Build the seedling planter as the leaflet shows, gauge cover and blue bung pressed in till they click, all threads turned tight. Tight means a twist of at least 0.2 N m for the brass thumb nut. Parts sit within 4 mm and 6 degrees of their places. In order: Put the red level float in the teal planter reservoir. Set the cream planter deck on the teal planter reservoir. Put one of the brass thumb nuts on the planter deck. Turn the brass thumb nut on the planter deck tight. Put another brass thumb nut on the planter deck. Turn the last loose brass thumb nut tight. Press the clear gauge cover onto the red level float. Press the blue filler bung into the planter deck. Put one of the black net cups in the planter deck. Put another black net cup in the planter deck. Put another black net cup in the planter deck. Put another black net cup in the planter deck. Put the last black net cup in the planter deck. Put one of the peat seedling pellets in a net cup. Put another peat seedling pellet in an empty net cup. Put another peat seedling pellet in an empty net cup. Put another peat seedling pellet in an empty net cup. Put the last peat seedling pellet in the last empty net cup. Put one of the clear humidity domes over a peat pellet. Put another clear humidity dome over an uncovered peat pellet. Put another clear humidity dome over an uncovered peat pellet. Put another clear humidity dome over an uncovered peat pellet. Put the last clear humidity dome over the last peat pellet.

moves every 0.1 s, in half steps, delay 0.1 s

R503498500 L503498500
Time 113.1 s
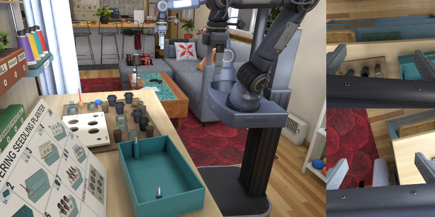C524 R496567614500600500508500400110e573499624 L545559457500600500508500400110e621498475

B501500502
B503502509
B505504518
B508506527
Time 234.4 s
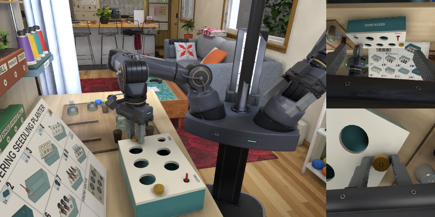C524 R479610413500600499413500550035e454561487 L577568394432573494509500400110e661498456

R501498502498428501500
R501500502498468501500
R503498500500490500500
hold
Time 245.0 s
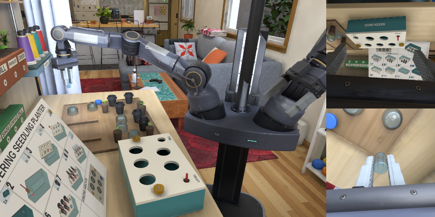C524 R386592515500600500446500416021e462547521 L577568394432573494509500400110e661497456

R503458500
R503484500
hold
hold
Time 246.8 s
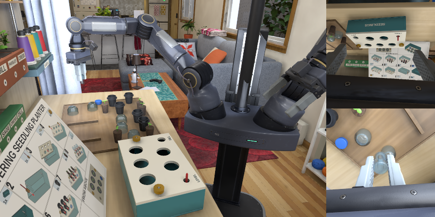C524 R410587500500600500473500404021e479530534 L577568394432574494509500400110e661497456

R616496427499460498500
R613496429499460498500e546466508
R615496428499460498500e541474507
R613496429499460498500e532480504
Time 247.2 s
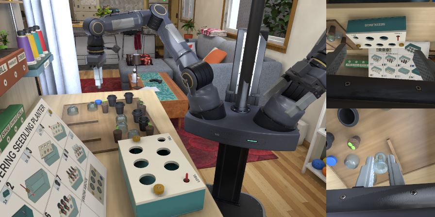C524 R436586483500600500504500400021e493519537 L577568394432574494509500400110e661498456

R615496425499460498500e524484503
R612496428499460498500e511492501
R607498432499462498500e503496497
R591498443499468498500e496498493
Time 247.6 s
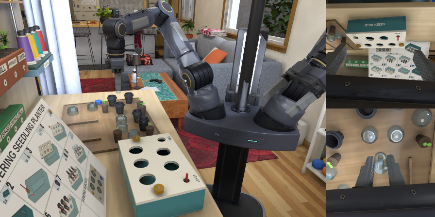C524 R457586471500600500529500404021e496516537 L577568394432573494509500400110e661497456

R572496454500476500500e494496490
R540496473500486500500e496498493
R515498490e497500497
Re498502501
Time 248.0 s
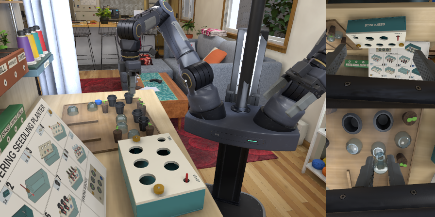C524 R469586463500600501542501409021e496516535 L577568394432573494509500400110e661498456

hold
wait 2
R500498500
R499492498500498500500
R498484491e506488489
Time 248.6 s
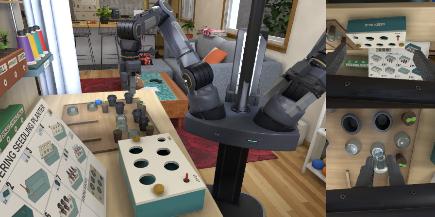C524 R469586463500600500542500409021e496516535 L577568394432573494509500400110e661498456

R496476483500496500500e510478478
R496468477500496500500e515472469
R495462470500494500500e517466462
R497456463500492500500e524462451
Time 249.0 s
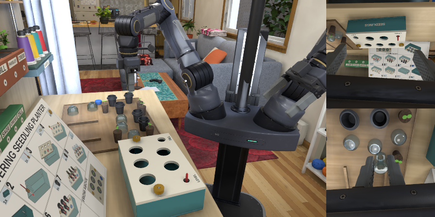C524 R468581459500600500545500411021e498510529 L577568394432573494509500400110e661498456

R499454456500490500500e530456440
R502454451498488501500e535458433
R506452439498486501500e537458423
R513452426500482500500e537460411
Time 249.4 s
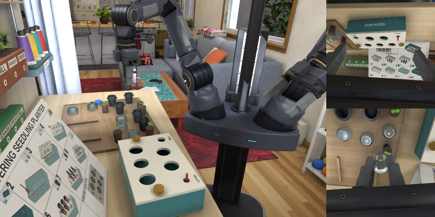C524 R468571449500600500552500414021e505501515 L577568394432573494509500400110e661498456

R521452405500478500500e535466399
R533460388498472501500e528478394
R545474374500468500500e517490391
R555490368500464500500e505500393
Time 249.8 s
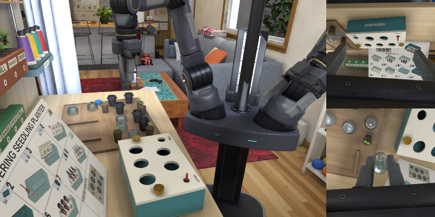C524 R472563432500600500563500423021e511497499 L577568394432573494509500400110e661498456

R564510363500462500500e498510393
R573530361497462500500e495518393
R580548368497462500500e494526397
R583560379497464500500e495532402
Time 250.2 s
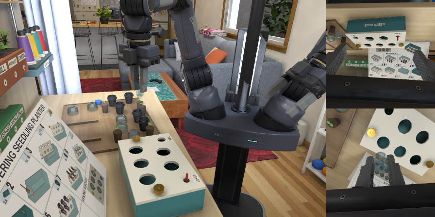C524 R487566400500600501584500445021e511500471 L577568393432573494509500400110e661497456

R580568394498466501500e497538408
R578574407498470501500e501540415
R573574422497474500500e503540424
R563566438497480500500e506536437
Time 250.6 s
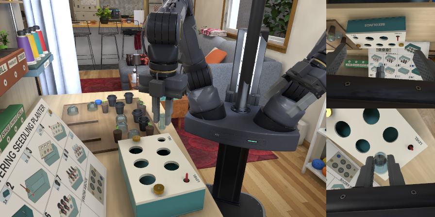C524 R502579380500600501593500464021e511506456 L577568393432573494509500400110e661498456

R556558452498482501500e508532445
R546548461498486501500e508528457
R535536473497490500500
R521524485499494498500
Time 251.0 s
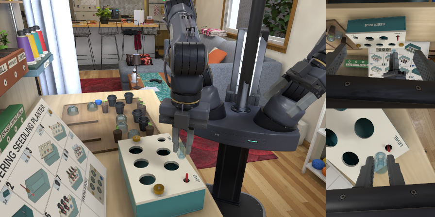C524 R515593368500600500597500477021e513514443 L577568393432573494509500400110e661498456

R513510494
hold
hold
hold
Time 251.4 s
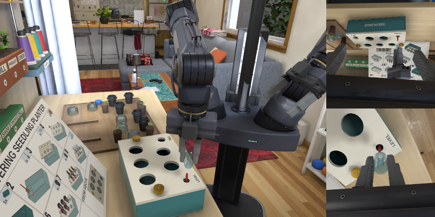C524 R517595367501600500598499479021e513515442 L577568394432573494509500400110e661498456

hold
hold
R497498503
hold
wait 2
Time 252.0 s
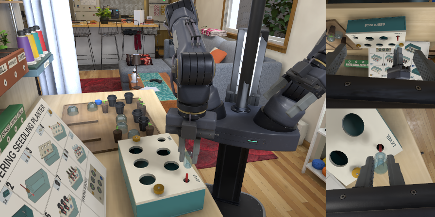C524 R517595367501600500598500479021e513515442 L577568393432573494509500400110e661498456

R500500503
R498504504500500503500
R498508504
R500510503
R501510502
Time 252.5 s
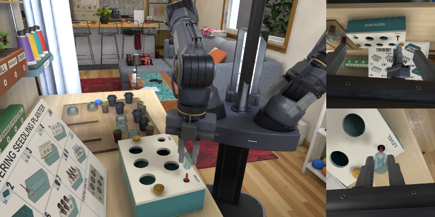C524 R516597367499600500598501479021e514515442 L577568393432573494509500400110e661498456

R500510503
R500510503
R500510503
R501510502
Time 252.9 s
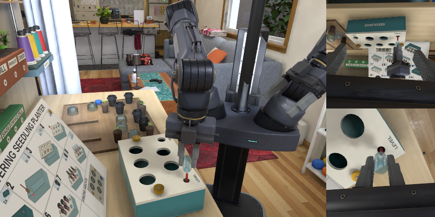C524 R516599367499600500598501479021e513515441 L577568393432573494509500400110e661498456

R498510501
R498510501
R500510503
R501510502
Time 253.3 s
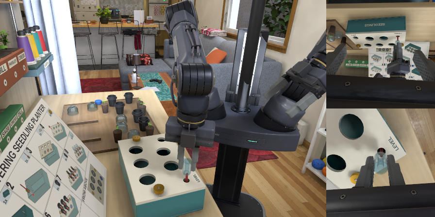C524 R516601367499600500598501479021e513516441 L577568393432573494509500400110e661498456

R500510503
R500510503
R500508503
R501510502
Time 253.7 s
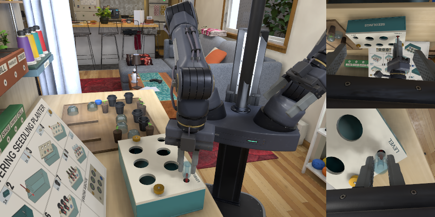C524 R516604367499600500598501479021e513516440 L577568393432573494509500400110e661498456

R500510503
R500510503
R498508501
R500508500
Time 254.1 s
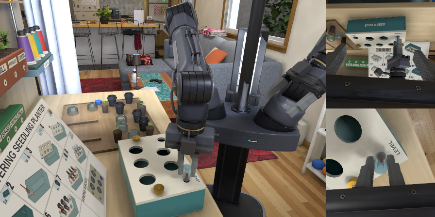C524 R516606367499600500598501479021e513517439 L577568393432573494509500400110e661498456

R500510503
R500508503
R500498503
hold
hold
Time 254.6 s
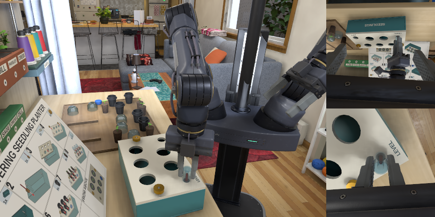C524 R517607367499600500598501479021e513518439 L577568393432573494509500400110e661498456

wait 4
R500502503
R500504503
R500508503
R500512503
R500516503
R500520503
R500524503
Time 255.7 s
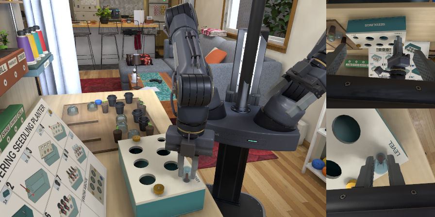C524 R517607367499600500598501479021e513518439 L577568394432573494509500400110e661497456

R498528504
R498532504
R498500501500500500500
hold
